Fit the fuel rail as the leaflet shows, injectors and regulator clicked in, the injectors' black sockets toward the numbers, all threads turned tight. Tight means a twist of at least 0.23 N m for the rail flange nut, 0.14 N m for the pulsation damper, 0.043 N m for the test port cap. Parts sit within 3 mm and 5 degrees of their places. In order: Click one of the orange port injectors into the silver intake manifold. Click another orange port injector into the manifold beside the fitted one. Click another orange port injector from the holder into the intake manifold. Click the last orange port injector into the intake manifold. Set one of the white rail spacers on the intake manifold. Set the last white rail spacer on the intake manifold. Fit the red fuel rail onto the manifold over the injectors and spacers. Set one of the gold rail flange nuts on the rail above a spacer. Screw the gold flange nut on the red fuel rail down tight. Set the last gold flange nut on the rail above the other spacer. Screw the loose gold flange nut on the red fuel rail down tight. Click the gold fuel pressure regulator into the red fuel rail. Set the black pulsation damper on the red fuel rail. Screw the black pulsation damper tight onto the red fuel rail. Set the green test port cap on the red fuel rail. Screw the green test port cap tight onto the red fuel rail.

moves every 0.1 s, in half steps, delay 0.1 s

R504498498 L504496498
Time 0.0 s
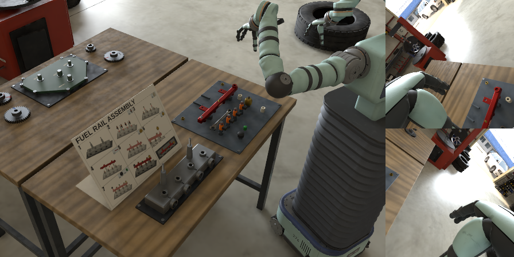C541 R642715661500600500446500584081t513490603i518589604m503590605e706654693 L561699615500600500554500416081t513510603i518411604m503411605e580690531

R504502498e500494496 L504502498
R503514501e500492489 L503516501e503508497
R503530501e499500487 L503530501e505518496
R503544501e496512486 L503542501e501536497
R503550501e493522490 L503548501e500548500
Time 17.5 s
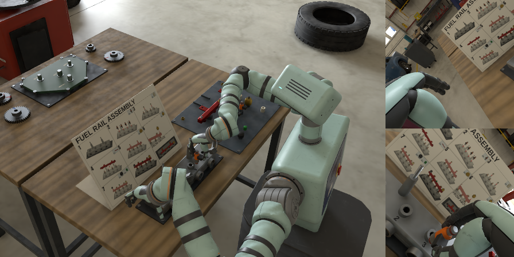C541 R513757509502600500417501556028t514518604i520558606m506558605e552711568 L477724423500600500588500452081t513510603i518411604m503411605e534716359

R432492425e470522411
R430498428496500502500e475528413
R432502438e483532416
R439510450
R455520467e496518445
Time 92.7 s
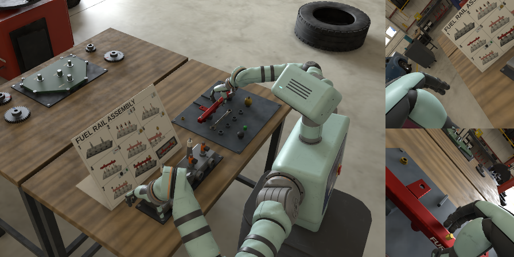C541 R538783626500600500416500555034t512516604i520563605m506562605e631727608 L477724423500600500588500452081t513510603i518411604m503411605e534716359

Rt500504500i500496500m500496500
Rt500504500i500496500m500496500
Rt500504500i500496500m500495500
Rt500499500i500496500m500496500
Ri500496500m499500500
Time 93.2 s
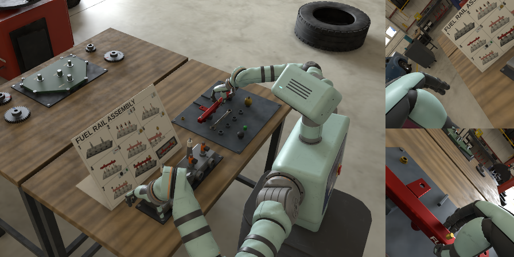C541 R538784626500600500416500555021t513522604i520556605m506555605e631727608 L478724423500600500588500452081t513510603i518411604m503411605e534716359

Ri500496500m500501500
Rt500503500i500499500m500498500
Rt501510498i500497499m500494498
Rt502517496i499494498m499492497
Rt502518494i499492497m499491496
Ri499491497m500490496
Rt501517495
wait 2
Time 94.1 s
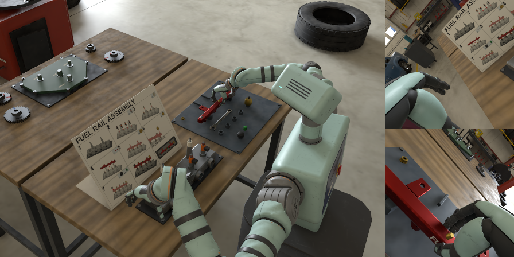C541 R538784626500600500416500555017t513523604i520553605m506553605e631727608 L477724423500600500588500452081t513510603i518411604m503411605e534716359

R502488499
R504480498
R503468497
R502458495
R500446491
R501438482
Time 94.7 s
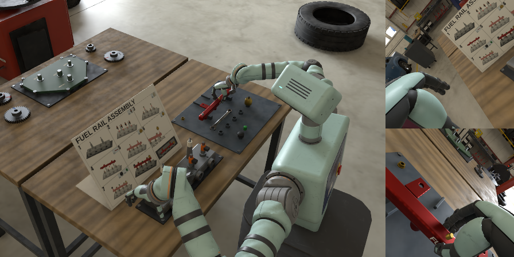C541 R538778626500600500416500555017t512523604i520553605m506553605e632724609 L477724424500600500588500452081t513510603i518411604m503411605e534716359

R504432468
R502430454
R500432439
R500438426
R498444416
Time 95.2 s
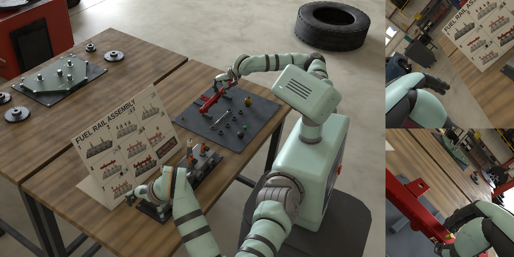C541 R538761616500600500416500555017t512523604i520552605m506553605e632715608 L478724423500600500588500452081t513510603i518411604m503411605e534716359

R494450411
R491458410
R489462409t503518494
R485466406
R485470406
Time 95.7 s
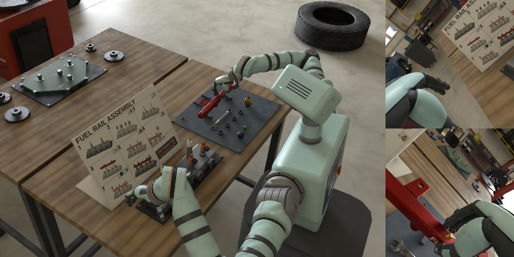C541 R536749592500600501416500555017t512523604i520552605m506553605e624713609 L477724423500600500588500452081t513510603i518411604m503411605e534716359

R483472405
R481476406500500500500
R477478407
R475480406
R473482407
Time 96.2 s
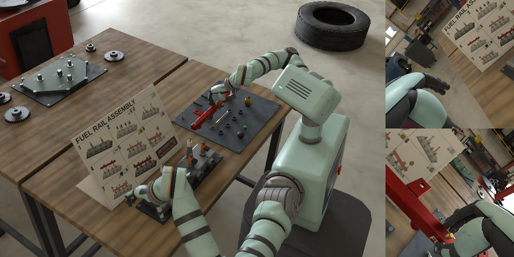C541 R530743566500600501417500555017t513523604i520553605m506553605e602709607 L477724423500600500588500452081t513510603i518411604m503411605e534716359

R471484408
R467488410e409480450
R465490410
R463494414
R461496415
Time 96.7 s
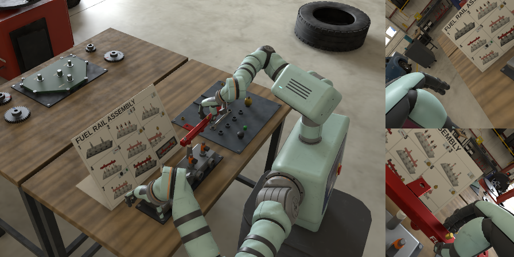C541 R521741541500600501417500555017t514523604i520553605m506553605e576701594 L477724423500600500588500452081t513510603i518411604m503411605e534716359

R457500416e430496430
R454506420e437508431
R456512430e445518434
R461518441
R467524455
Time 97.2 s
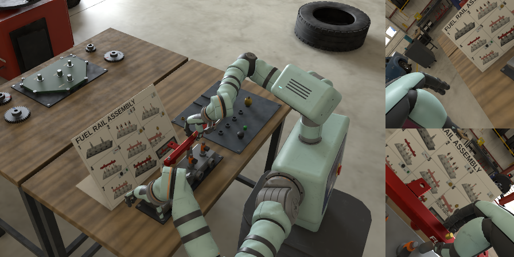C541 R508743518501600501417500555017t514523604i520553605m506553605e557700574 L477724423500600500588500452081t513510603i518411604m503411605e534716359

R473526468t501518495i498493498
R485530480
R494528492
R500520500
R503510501
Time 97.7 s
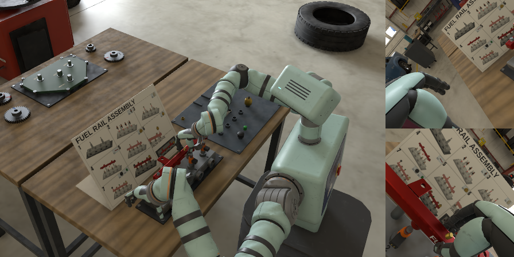C541 R501752510501600501417500555017t514523605i520553605m506553605e551706565 L477724423500600500588500452081t513510603i518411604m503411605e534716359

R503504501
hold
hold
Rt500517494i499492497
hold
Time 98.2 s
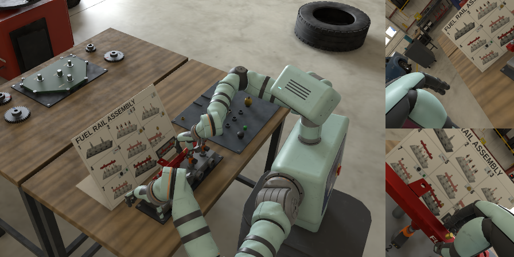C541 R501754510500600501416500555017t514524605i519553605m506553605e551708566 L477724423500600500588500452081t513510603i518411604m503411605e534716359

hold
R505494502
hold
hold
hold
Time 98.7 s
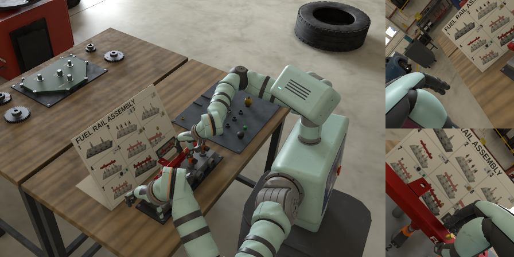C541 R501754510500600501416500555017t513523604i520553605m506553605e551708566 L477724423500600500588500452081t513510603i518411604m503411605e534716359

R503498501502500499500
R503502501504500498500
R504504500
R504506500
R503506501
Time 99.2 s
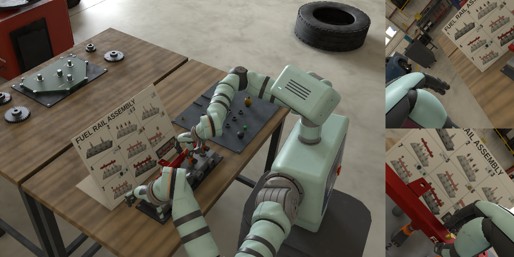C541 R501755510501600502416500555017t513523604i520553605m506553605e551708565 L477724423500600500588500452081t513510603i518411604m503411605e534716359

R503504501
R503504501
R503504501
R504504500e499516498
R504504500i500493498
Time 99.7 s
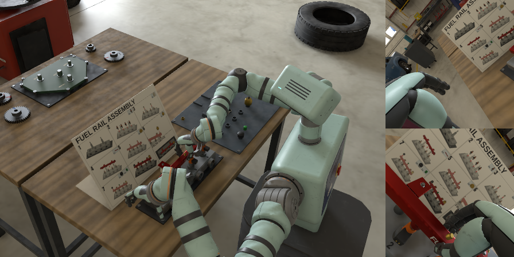C541 R501758510501600502416500555017t513523604i520553605m506553605e550710565 L477724423500600500588500452081t513510603i518411604m503411605e534716359

R503504501
R503504501
R503500501
R503498501
hold
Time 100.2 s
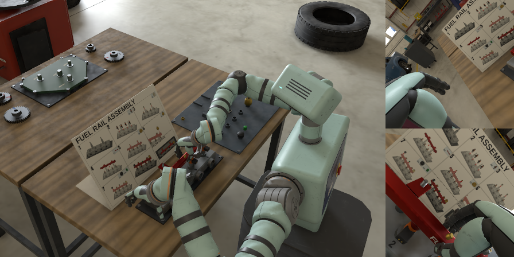C541 R501760510501600502416500555017t513523604i521553605m506553605e550713565 L477724423500600500588500452081t513510603i518411604m503411605e534716359

hold
Rt500514496i499495499m499493497
R503494501t500505499i500498500m499498499
Rt500499500i500501500m500501500
R503496501501500502500t500499500i500501500m500501500
Rt500499500i500502500m501502500
R504496500t500499500i500503500m500503500
Rt500498500i500503500m500503500
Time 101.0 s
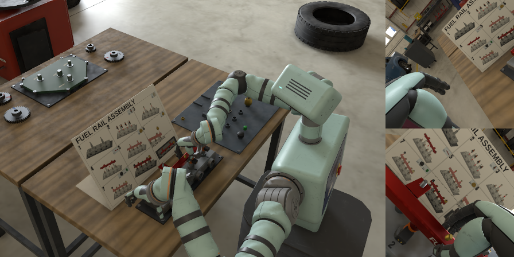C541 R501760510500600503417499555021t513520605i521554605m506554605e550712565 L477724423500600500588500452081t513510603i518411604m503411605e534716359

hold
Ri500502500m500502500
Rt500496500i499506501m500498498
Rt500488501i498515502m498487488
Rt500478500i497524500m498482475
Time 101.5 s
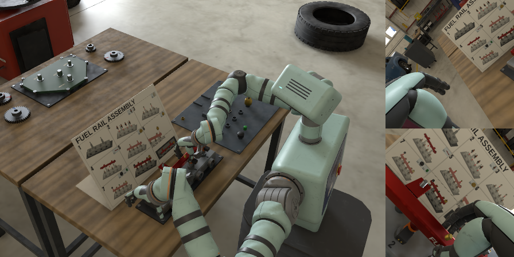C541 R501760510500600503417499555027t513518605i521559606m506557605e550712565 L477724423500600500588500452081t513510603i518411604m503411605e534716359

Rt500476499i494525498m500483464
Rt501482498m500486470
Rt500491498i495508498
hold
Rm501500495
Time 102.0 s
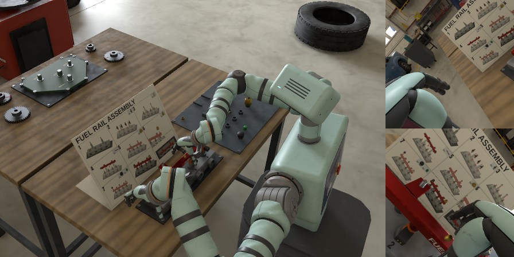C541 R501760510500600503416499555059t513491604i514589604m505537568e550712565 L477724423500600500588500452081t513510603i518411604m503411605e535716359

R500498504t500502501i500497501
R500490504t500507501i500493501
R503480501t500510498i500488494m500500499
R505470502t500511494i500489491
R508466508i500492488
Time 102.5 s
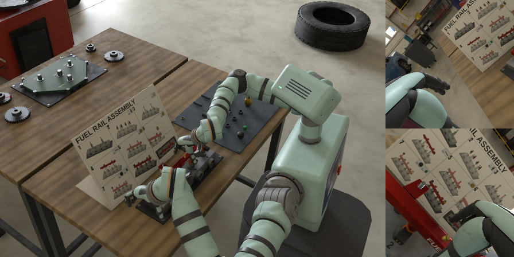C541 R501758510500600503417499555050t512495604i512579606m506537563e551711565 L477724423500600500588500452081t513510603i518411604m503411605e534716359

R517472530500498500500i501492490
R526480554500496500500t497498492i501490494
R527492578498494501500i501490497e543518573
R525500594497492499500t499500488i500494499e556534585
R521506600499492498500t500507492i501496500e563540580
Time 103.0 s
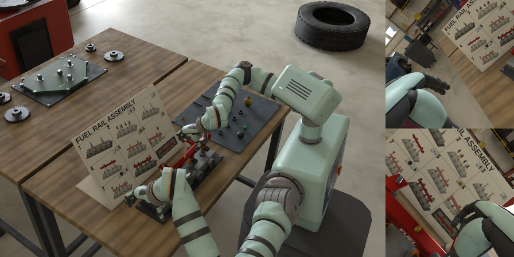C541 R506752521500600502415499552030t514507598i514563591m505537563e557709577 L477724423500600500588500452081t513510603i518411604m503411605e534716359

R515510600502494499500t500511495i500498500e565544570
R509514601500494500500t501510497
R503516601500494500500t500502499
R498518601500494500500t500501499i501496499m500500499
R496520600500494500500t500501500i500499500m500500499
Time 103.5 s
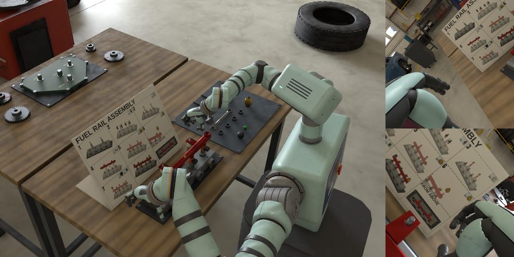C541 R509756549500600501411500546018t514517590i514559591m505537563e576720596 L477724423500600500588500452081t513510603i518411604m503411605e535716359

R493522599500494500500t500503500i500501500m500499500
R488524599501492502500t500501500i500499500m500499500
R485528596501492502500t501502500i500501500m500500501
R482530595500494500500
R481536591500494500500t500501500
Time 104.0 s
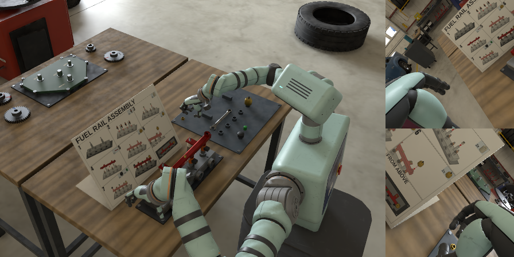C541 R505763576500600500408500540015t514519590i514557591m505536562e592728603 L477724423500600500588500452081t513510603i518411604m503411605e535716359

R479542588501492502500
R479546581501492502500
R480552570501494502500
R483552551501496502500
R488548533501496502500
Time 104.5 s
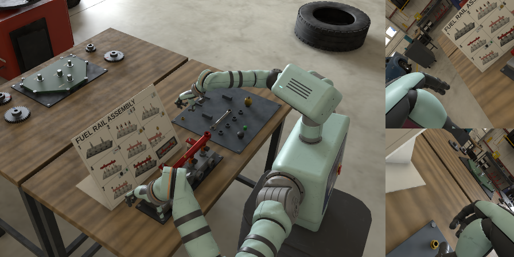C541 R499776599501600500406501534015t514520590i514559591m505537563e595735603 L477724423500600500588500452081t513510603i518411604m503411605e535716359

R494542516500496500500
R497536508
R501530502
R502524499
R502518499
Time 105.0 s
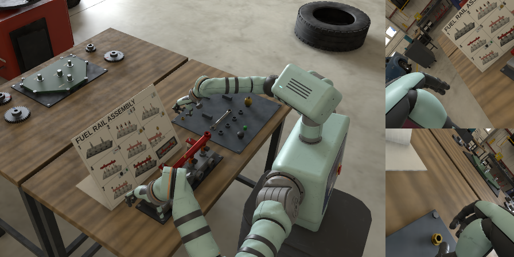C541 R497788605501600500405501532015t514520590i514559591m505537563e593741601 L477724423500600500588500452081t513510603i518411604m503411605e535716359

R502514499
R502510499
R502508499
hold
hold
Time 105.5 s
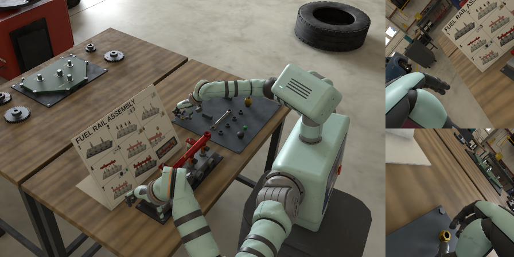C541 R497792605501600500405501532015t514520590i514559591m505537563e593743600 L477724423500600500588500452081t513510603i518411604m503411605e535716359

hold
R504498500t500505500i500496500
hold
R502498499t501504500i501496500
Ri501495500
Rt500501500
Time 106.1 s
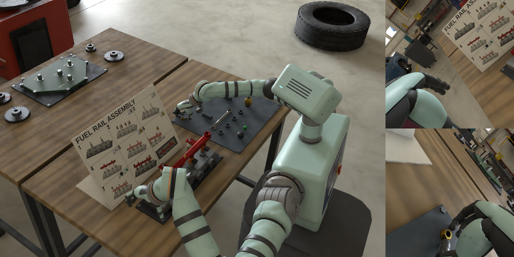C541 R497793604501600500405501532009t514524590i515555591m505537563e593743600 L477724423500600500588500452081t513510603i518411604m503411605e535716359

Rt500502500i500496500
Rt500503500i500496500
Rt500501500i500498500
Rt500500499i500498499m500500499
Rt500502498i501497498m500500497
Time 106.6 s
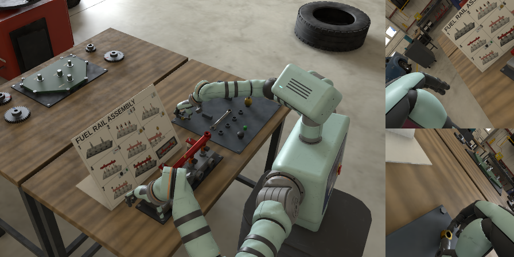C541 R497793604501600500405501532005t515526591i515551592m505537563e593743600 L477724423500600500588500452081t513510603i518411604m503411605e535716359

hold
Rt501504499i501496498m500500497
Rm500500497
hold
Rm500500497
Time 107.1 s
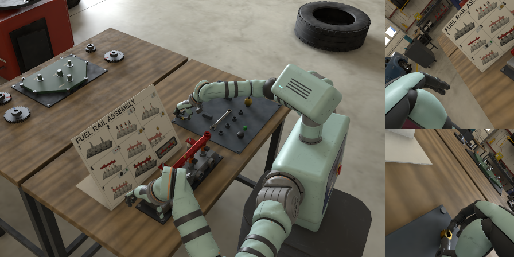C541 R497793604501600500405501532005t515526590i515550591m505537559e593743600 L477724423500600500588500452081t513510603i518411604m503411605e535716359

hold
hold
Rm500501498
hold
R502498499
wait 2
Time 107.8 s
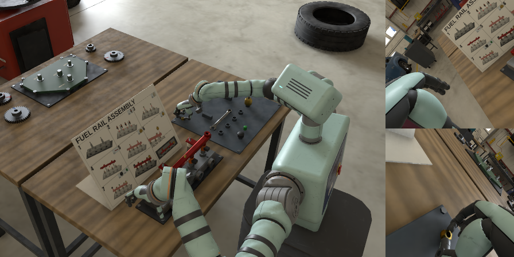C541 R497793604501600500405501532005t515526590i515550591m505538554e593743600 L477724423500600500588500452081t513510603i518411604m503411605e535716359

R502488499500498500500
R503474497
R505460491501498502500
R508448483499496503500
R513436470498496501500
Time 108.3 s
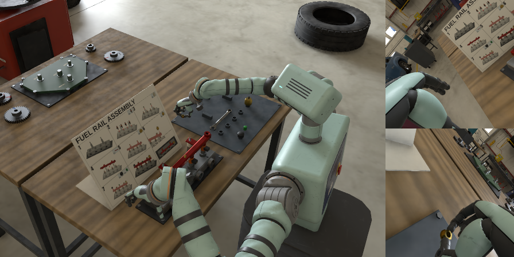C541 R497787603500600500405500530005t515526590i515550591m505538554e593741601 L477724423500600500588500452081t513510603i518411604m503411605e535716359

R517430453500496500500
R521430438500494500500
R523434427500494500500
R523440418500494500500
R521446412500494500500
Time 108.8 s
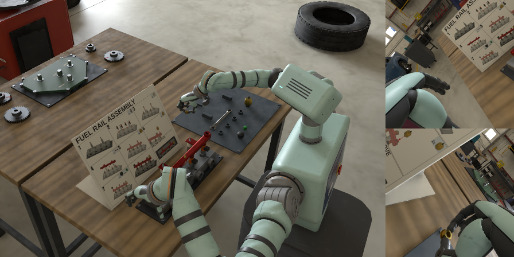C541 R502769587499600501403499526005t515526590i515550591m505538554e596733604 L477724423500600500588500452081t513510603i518411604m503411605e535716359

R519452409500494500500
R517456408500494500500
R511460406498494501500
R509462405498494501500
R506464404500494500500
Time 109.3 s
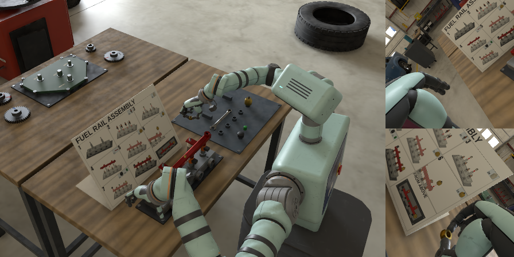C541 R506757562498600501402498521005t515526590i515550591m505538554e589727602 L477724423500600500588500452081t513510603i518411604m503411605e535716359

R502466403500494500500
R496470401500492500500
R491472404500492500500
R485474404499494503500
R480476404499494503500
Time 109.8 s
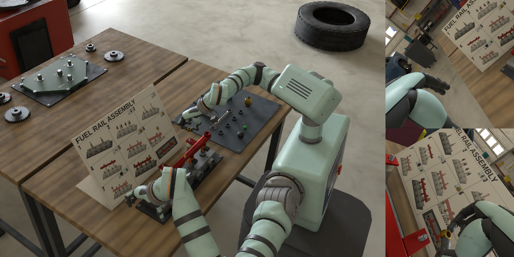C541 R504750535498600502401497514005t515526590i515550591m505538554e572720593 L477724423500600500588500452081t513510603i518411604m503411605e535716359

R472478405500494500500
R465480409500494500500
R457486412499494503500e445498424
R452492419499494503500e451508421
R448500431499494503500
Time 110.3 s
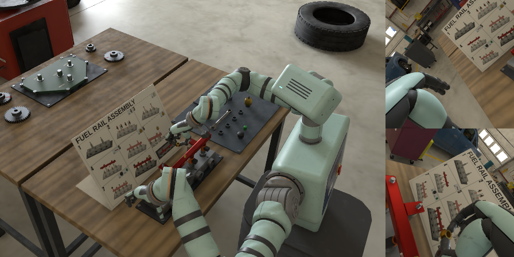C541 R494745509497600502400497509005t515526590i515550591m505538554e555714574 L477724423500600500588500452081t513510603i518411604m503411605e534716359

R449508444
R461518465499496503500
R475526483499496503500
R491524493
R500516500
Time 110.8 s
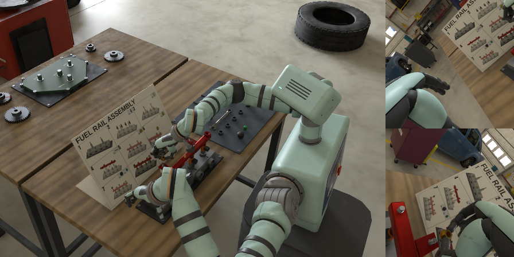C541 R482750497497600502400497505005t515526590i515550591m505538554e548718559 L477724423500600500588500452081t513510603i518411604m503411605e534716359

R503508503
hold
hold
hold
R503502501501500502500
R503508501
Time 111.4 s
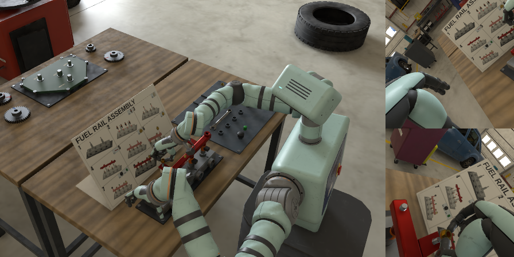C541 R482752497496600502400496505005t515526590i515550591m505538554e548720559 L477724423500600500588500452081t513510603i518411604m503411605e534716359

R503508503
R503508503501500502500
R503506501
R504506500
R503506501
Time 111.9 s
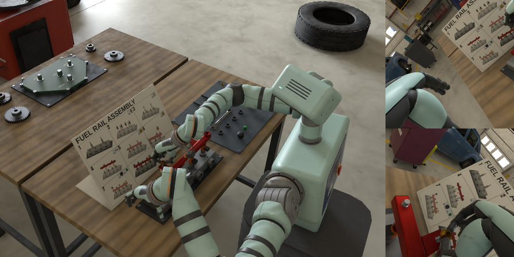C541 R482755498495600503400495505005t515526590i515550591m505538554e548722559 L477724423500600500588500452081t513510603i518411604m503411605e534716359

R503504501
R503504501
R503504501
R504502500
hold
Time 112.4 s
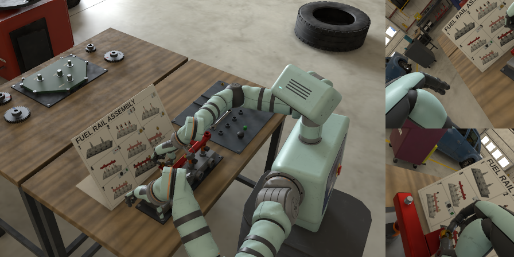C541 R482757498495600503400495505005t515526590i515550591m505538554e548723559 L477724423500600500588500452081t513510603i518411604m503411605e534716359

hold
Rt500501500i500498499
Rt501500500i500499500
Rt500499500i500501500
Rt500498500i500502500
Rt500497500i500503500
Rt500498500i500502500
Rt499500500i500502500m500499503
Rm500499505
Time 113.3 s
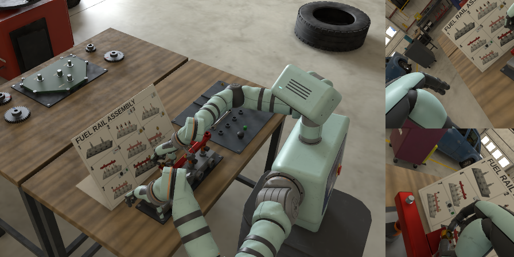C541 R482758498495600503400495505009t515523590i515553592m505538554e548723559 L477724423500600500588500452081t513510603i518411604m503411605e534716359

Ri499501500m500500505
Rm500500504
Rm500500503
R494494502500498500500t500501500i500499500m500500503
R485492505500494500500
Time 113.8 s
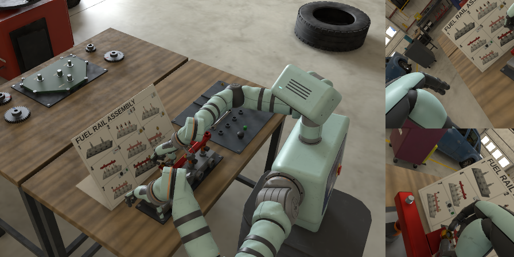C541 R482758498495600503400495505009t514524590i515555592m505537561e548723559 L477724423500600500588500452081t513510603i518411604m503411605e534716359

R488492497500492500500m500500501
R496496482500492500500
R510500478498490501500t501505498
R526500491498490501500t502505497
R531498511500490500500t501503499
